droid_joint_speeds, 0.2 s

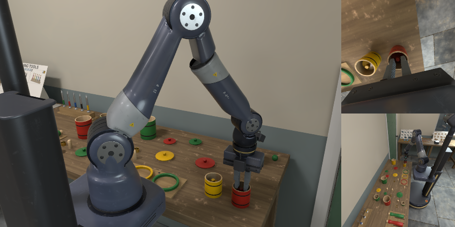R joints 46 40 105 1 36 -46, 327 -273 871, 1 0 -100, 0 -100 0, 18. Torso joints 530. Base. Camera -416 -482 1432, 79 49 -38, 51 -86 -4

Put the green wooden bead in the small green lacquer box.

[-0.10, -0.26, -0.19, -0.01, 0.45, 0.11, 0.84, 0.000, 0.000, 0.000, 0.00]
